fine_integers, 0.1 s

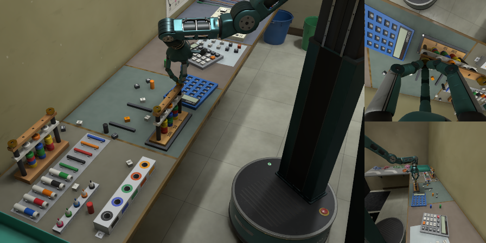R 456 -279 192, 1 0 -100, 92 38 1, 9, tips 0 -14 153, 11 6 152, -10 6 152. Base. Camera 1135 788 1008, -42 -65 -63, -84 54 0
45617,-27874,19199,17429,26065,92,867,0,-1368,15320,1071,618,15247,-1026,592,15247,0,0,0

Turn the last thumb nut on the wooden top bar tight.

45518,-27833,19195,17678,25942,16,1214,0,-1188,15252,1387,770,15439,-1317,730,15465,-1,0,0
